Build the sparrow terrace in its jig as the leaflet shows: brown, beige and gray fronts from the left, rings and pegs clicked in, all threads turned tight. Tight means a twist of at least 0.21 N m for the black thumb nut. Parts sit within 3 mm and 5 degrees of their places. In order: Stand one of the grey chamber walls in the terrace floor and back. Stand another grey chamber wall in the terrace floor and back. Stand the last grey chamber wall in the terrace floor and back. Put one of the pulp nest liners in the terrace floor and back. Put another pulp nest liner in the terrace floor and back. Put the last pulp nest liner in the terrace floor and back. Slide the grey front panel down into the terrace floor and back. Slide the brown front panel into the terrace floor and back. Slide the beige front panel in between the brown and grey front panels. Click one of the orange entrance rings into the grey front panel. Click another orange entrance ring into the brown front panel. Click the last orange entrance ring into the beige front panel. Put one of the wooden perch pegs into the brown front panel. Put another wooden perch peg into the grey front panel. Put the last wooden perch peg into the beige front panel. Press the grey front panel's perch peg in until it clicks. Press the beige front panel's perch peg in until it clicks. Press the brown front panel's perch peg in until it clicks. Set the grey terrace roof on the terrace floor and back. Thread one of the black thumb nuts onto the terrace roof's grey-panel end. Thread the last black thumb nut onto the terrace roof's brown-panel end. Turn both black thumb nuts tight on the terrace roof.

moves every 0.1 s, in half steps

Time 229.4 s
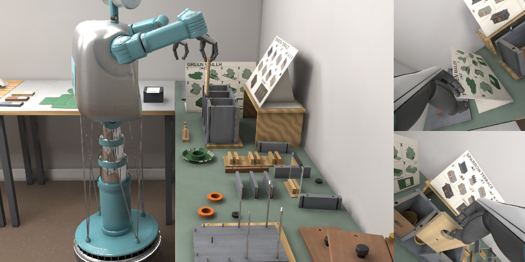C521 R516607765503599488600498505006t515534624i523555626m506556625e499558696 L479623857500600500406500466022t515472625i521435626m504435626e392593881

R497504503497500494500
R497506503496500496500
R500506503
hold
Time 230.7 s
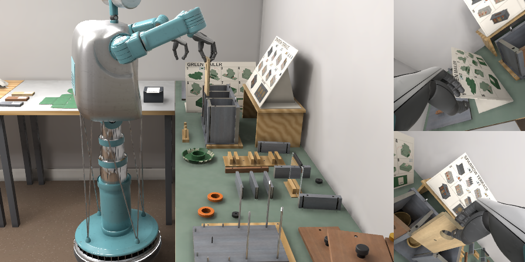C521 R515607765511598482599489503006t513535624i523555626m506556626e497553701 L478623857500600500406500466022t515472625i521435626m504435626e392593881

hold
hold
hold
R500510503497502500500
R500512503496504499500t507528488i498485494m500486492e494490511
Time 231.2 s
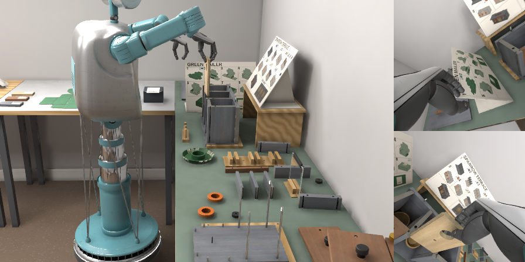C521 R515607765511598482599489503006t513535624i523555626m506556626e497553702 L479623857500600500406500466022t515472625i521435626m504435626e392593881

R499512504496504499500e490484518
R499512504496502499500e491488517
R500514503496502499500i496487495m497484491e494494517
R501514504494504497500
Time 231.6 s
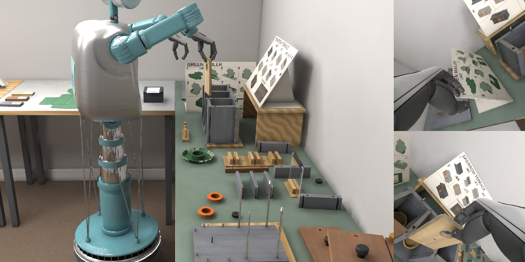C521 R515607766513597479599487500005t513535624i525553626m509557625e495549705 L478623857500600500406500466022t515472625i521435626m504435626e392593881

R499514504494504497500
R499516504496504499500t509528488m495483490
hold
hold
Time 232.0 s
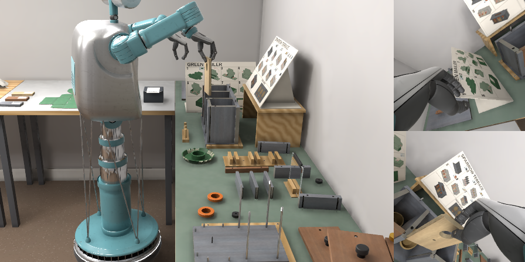C521 R515607766515596476599484498005t512535624i523554626m510557625e494549707 L478623857500600500406500466022t515472625i521435626m504435626e392593881

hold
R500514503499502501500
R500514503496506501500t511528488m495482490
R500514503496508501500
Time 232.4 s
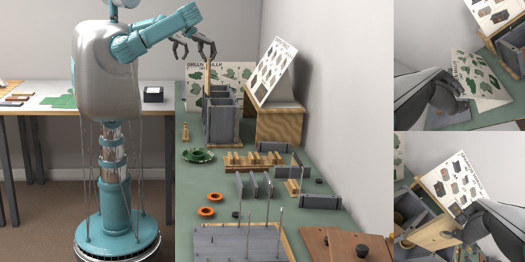C521 R515607766514596474599484495006t513535624i523554626m507557625e494549708 L478623857500600500406500466022t515472625i521435626m504435626e392593881

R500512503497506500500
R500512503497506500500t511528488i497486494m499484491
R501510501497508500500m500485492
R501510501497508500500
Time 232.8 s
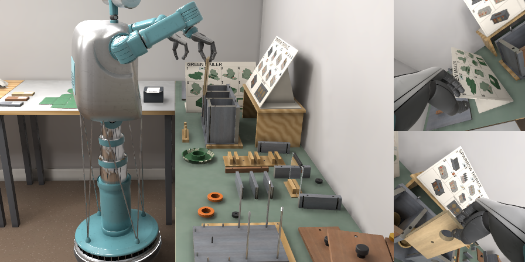C521 R515607766513595472598484490006t514536624i523556627m503557625e493549711 L479623857500600500406500466022t515472625i521435626m504435626e392593881

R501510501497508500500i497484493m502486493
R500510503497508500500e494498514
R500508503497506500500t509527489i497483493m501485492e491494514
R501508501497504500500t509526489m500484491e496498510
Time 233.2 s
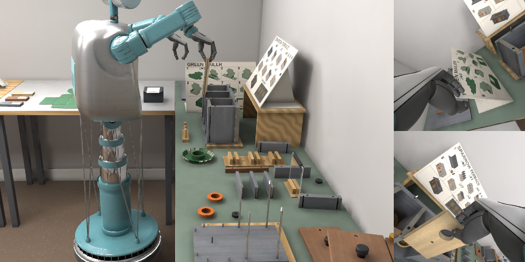C521 R515607766512595470598483486006t515536624i523556626m507557626e492549713 L479623857500600500406500466022t515472625i521435626m504435626e392593881

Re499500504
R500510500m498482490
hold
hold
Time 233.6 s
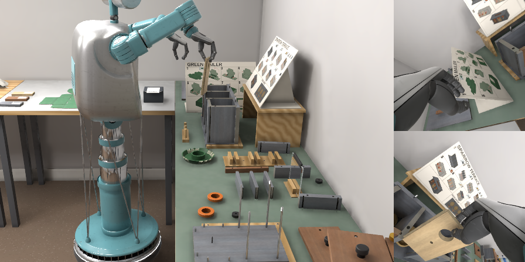C521 R515607766512595470598483486006t515536624i524556627m501557626e492548714 L479623857500600500406500466022t515472625i521435626m504435626e392593881

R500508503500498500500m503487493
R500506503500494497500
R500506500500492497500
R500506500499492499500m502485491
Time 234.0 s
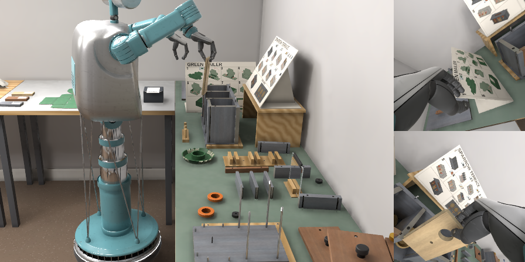C521 R515607766514595471598482490006t516536624i524556627m504557626e492548713 L479623857500600500406500466022t515472625i521435626m504435626e392593881

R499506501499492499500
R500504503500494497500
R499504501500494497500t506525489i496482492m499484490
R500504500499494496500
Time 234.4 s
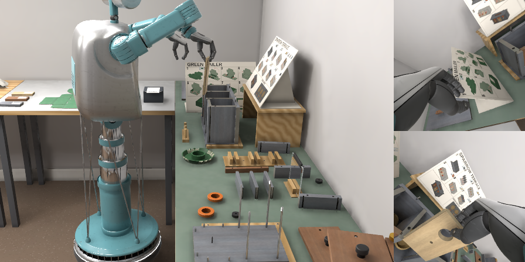C521 R515607767517594471598481495006t516536624i524556627m503557625e492547712 L479623857500600500406500466022t515472625i521435626m504435626e392593881

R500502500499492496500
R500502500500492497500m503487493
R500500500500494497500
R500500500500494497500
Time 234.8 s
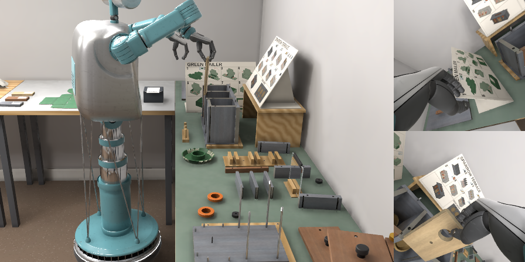C521 R515607767520594472598479499006t516536624i523556626m503557625e492547711 L479623857500600500406500466022t515472625i521435626m504435626e392593881

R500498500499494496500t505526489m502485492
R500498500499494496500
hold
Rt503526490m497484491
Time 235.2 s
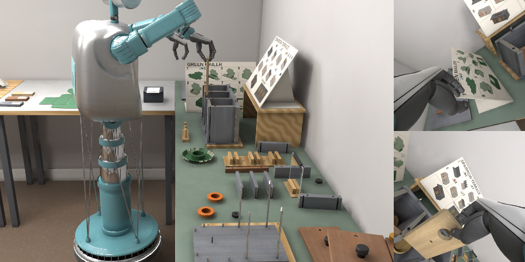C521 R515607767523593472597477503006t518535624i523556626m509556625e492547710 L479623857500600500406500466022t515472625i521435626m504435626e392593881

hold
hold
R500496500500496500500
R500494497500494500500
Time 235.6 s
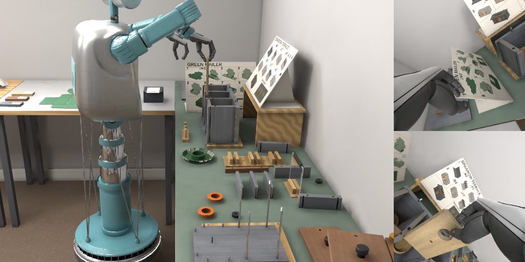C521 R515606767523593472597478505006t517535624i523556626m507556625e492546710 L479623857500600500406500466022t515472625i521435626m504435626e392593881

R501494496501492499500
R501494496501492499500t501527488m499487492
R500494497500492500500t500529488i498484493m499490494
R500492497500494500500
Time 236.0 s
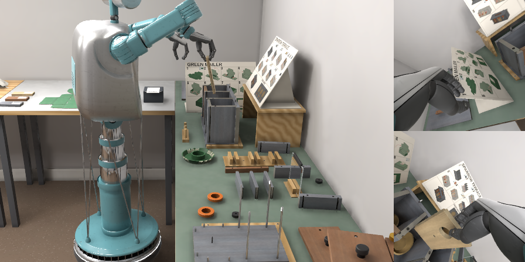C521 R515605766525593474597477510006t519533625i525555626m508554624e492546706 L479623857500600500406500466022t515472625i521435626m504435626e392593881

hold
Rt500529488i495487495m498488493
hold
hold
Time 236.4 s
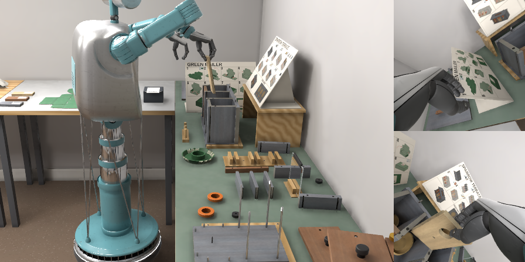C521 R515605766525593475597477511006t517534625i524555626m506555624e492546706 L479623857500600500406500466022t515472625i521435626m504435626e392593881

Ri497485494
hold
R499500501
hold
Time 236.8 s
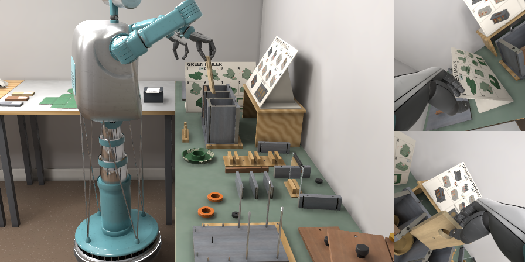C521 R515605766525593475597477511006t517534625i526554626m507555624e492546706 L479623857500600500406500466022t515472625i521435626m504435626e392593881

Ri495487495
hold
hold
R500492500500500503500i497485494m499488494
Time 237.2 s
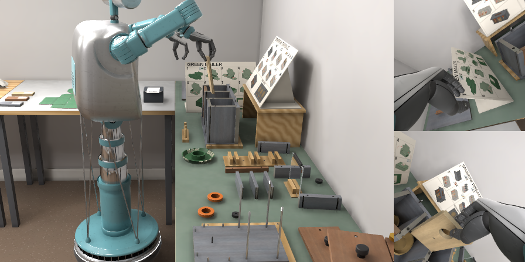C521 R515605766525593474597477511006t517534625i523555626m506555624e492546706 L479623857500600500406500466022t515472625i521435626m504435626e392593881

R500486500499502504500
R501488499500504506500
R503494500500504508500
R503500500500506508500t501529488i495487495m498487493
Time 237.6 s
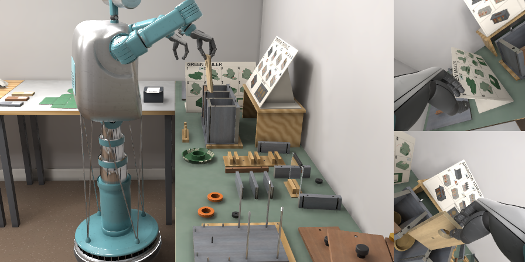C521 R515603766519595474598483508006t516534625i526554626m507556625e492545705 L479623857500600500406500466022t515472625i521435626m504435626e392593881

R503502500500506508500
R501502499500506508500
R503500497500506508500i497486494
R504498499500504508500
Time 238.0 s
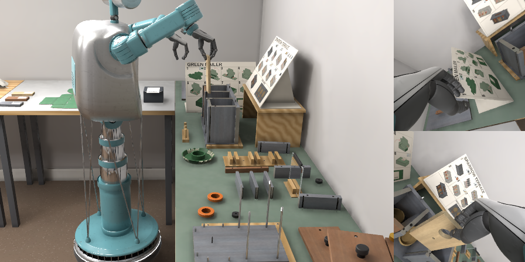C521 R516604765513595473599488504006t516534625i524555626m507556625e493547705 L479623857500600500406500466022t515472625i521435626m504435626e392593881

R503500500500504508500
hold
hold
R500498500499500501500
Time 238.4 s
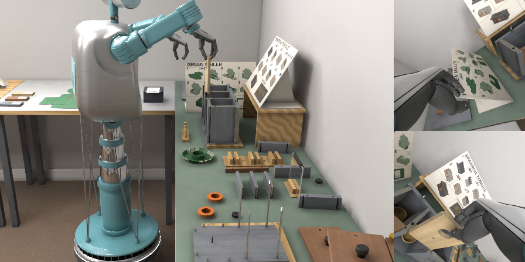C521 R516604765509596473600492503006t516534625i525554626m507556625e493547705 L479623857500600500406500466022t515472625i521435626m504435626e392593881

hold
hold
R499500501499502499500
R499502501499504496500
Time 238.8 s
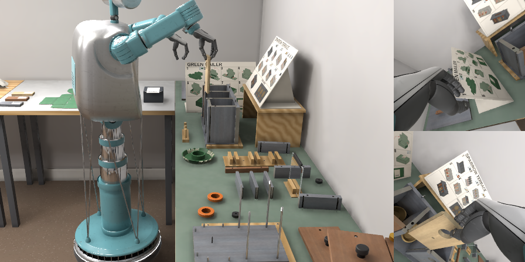C521 R516604765508596472600492502006t516534625i525554626m507556625e493547706 L479623857500600500406500466022t515472625i521435626m504435626e392593881

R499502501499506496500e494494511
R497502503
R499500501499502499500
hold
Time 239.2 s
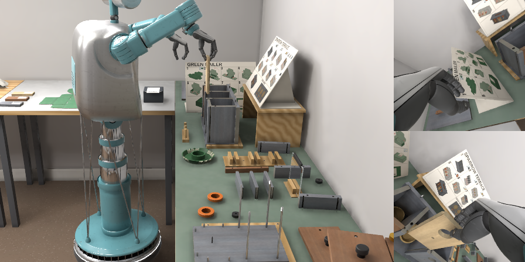C521 R515605766509595471599490499006t516534625i525554626m507556625e492547708 L479623857500600500406500466022t515472625i521435626m504435626e392593881

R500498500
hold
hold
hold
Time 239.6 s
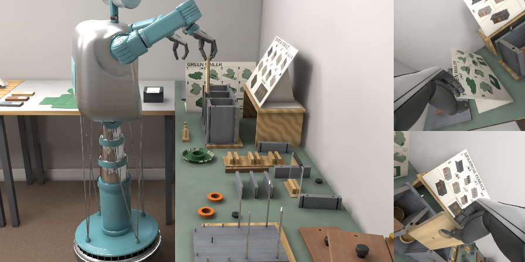C521 R516605766510595471599490499006t516534625i525554626m507556625e492547708 L479623857500600500406500466022t515472625i521435626m504435626e392593881

R499502501501502499500
R499506501
R499510501500500500500
R497510503
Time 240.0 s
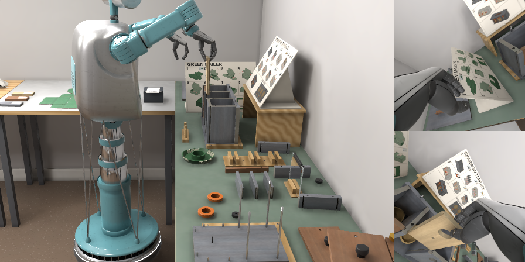C521 R515606766510595471599489499006t516534625i525554626m507556625e493547708 L479623857500600500406500466022t515472625i521435626m504435626e392593881

R496510504
R499506504
R503502503
R506500500501500501500
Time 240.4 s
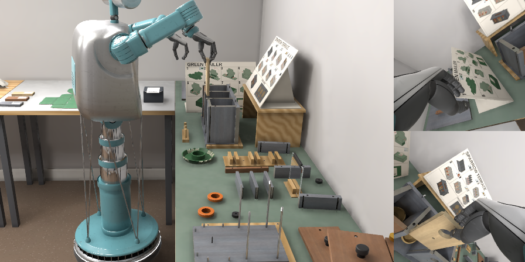C521 R515608767510595471599489499006t516534625i525554626m507556625e493548709 L479623857500600500406500466022t515472625i521435626m504435626e392593881

R506500497503500500500
R501502490506500500500
R496502484508500500500
R494502483508500500500
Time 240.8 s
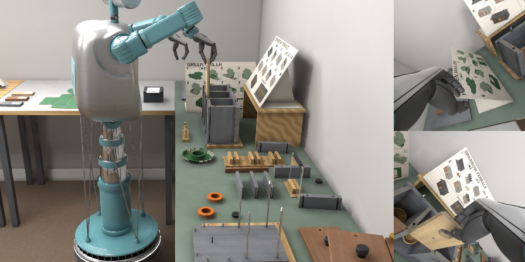C521 R516608765509596475599490498006t516534625i525554626m507556625e494548706 L479623857500600500406500466022t515472625i521435626m504435626e392593881

R497502486507500501500
R501504487506500500500
R504504490504500501500
R503504492503500500500
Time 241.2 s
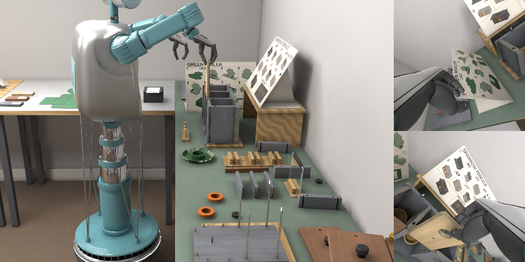C521 R516609762509597479600490498006t516534625i525554626m507556625e495549701 L479623857500600500406500466022t515472625i521435626m504435626e392593881

R499504496503500500500
hold
hold
hold
R501514496501500501500
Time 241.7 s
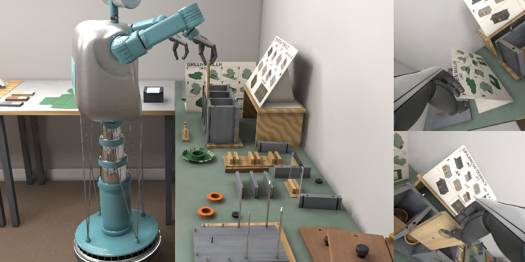C521 R516610762509598481600490498006t516534625i525554626m507556625e495549701 L479623857500600500406500466022t515472625i521435626m504435626e392593881

R503530494
R501548496503500500500e510520499
R500562497503500500500e510524507
R499574499e513532510
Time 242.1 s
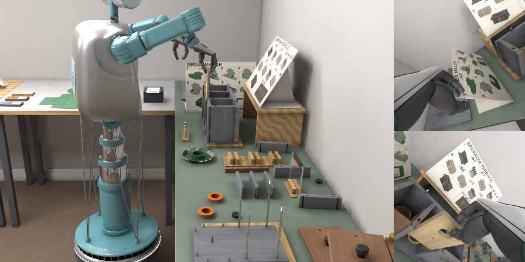C521 R516622761509598482600491498006t516534625i525554626m507556625e497554700 L479623857500600500406500466022t515472625i521435626m504435626e392593881

R500580500e514540514
R500582500e514544514
R500580500t502529487i495486494m498488494e513546516
R500578500e510544518
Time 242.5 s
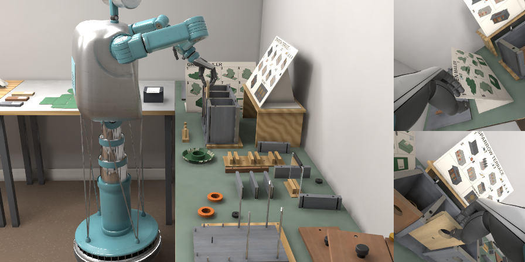C521 R516639761508598482600491498006t516534625i524554626m506556625e500563704 L479623857500600500406500466022t515472625i521435626m504435626e392593881

R500572500
R499558499
R499542499
R500530500
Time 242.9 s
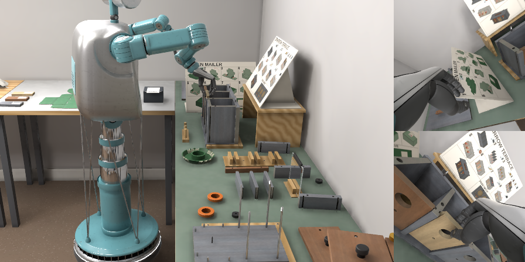C521 R516650761508598482600491498006t515534624i523554626m505556625e501571707 L479623857500600500406500466022t515472625i521435626m504435626e392593881

R500522500
R500512500
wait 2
R500502500t501515495i499492497m500494497
Rt500499500i500499500m500499500
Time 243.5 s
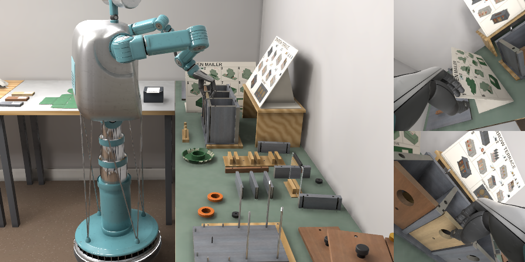C521 R516653761509598483600491498007t515534624i523555626m505556625e502573707 L479623857500600500406500466022t515472625i521435626m504435626e392593881

Ri500501500m500501500
Rt500499500i499502500m500502500
Rt500499500i499502500m500502500
Rt500498500i499503500m500503500
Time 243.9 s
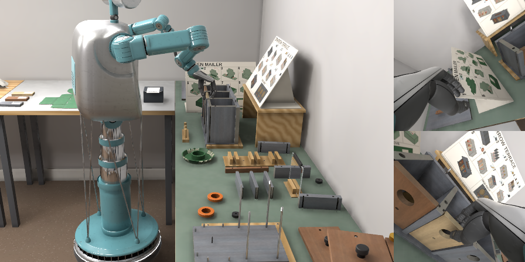C521 R516653761509598482600491498012t515531625i523557627m505559625e502573707 L479623857500600500406500466022t515472625i521435626m504435626e392593881

Rt500493500i500511499m500508500
Rt500489500i501516499m501513500
Rt501485500i501518499m501517500
Rt501483500i501517500m501518500
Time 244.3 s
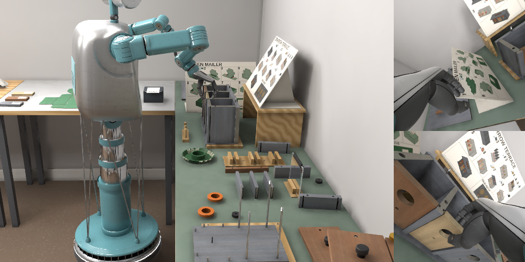C521 R516653761509598482600491498040t515519625i523574625m506574626e502573707 L479623857500600500406500466022t515472625i521435626m504435626e392593881

Rt500482500i500517500m501518500
Rt500488500i500513500
hold
hold
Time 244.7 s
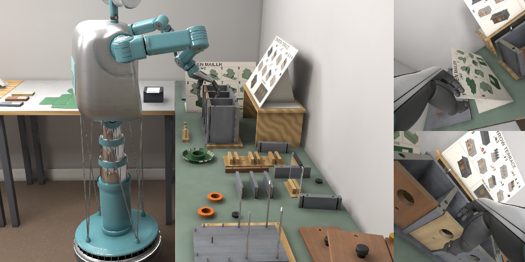C521 R516653761509598482600491498070t515504625i523589626m506589625e502573707 L479623857500600500406500466022t515472625i521435626m504435626e392593881

Rm500501500
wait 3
R500486500
R500462500
R500444486501500501500e497458475 Le499500501
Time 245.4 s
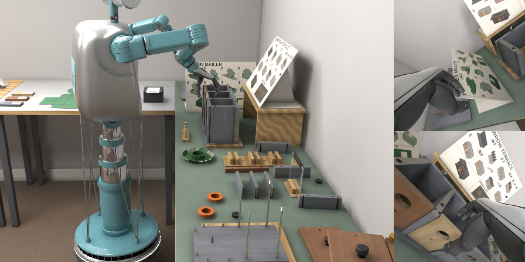C521 R516648761509598483600491497070t515504625i523589626m506589625e502571706 L479623857500600500406500466022t515472625i521435626m504435626e392593881

R500442460501502501500
R503456432504504501500
R507478408506504503500
R516496397506506503500e495494387
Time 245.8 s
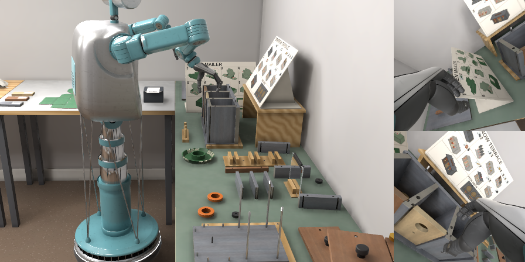C521 R517640745507599486600492495070t515504625i523589626m506589625e501564691 L479623857500600500406500466022t515472625i521435626m504435626e392593881

R527500397506506503500e485496385
R537502401506506503500e476500388
R547502405506504503500e469510390
R555500408506504503500e465534391
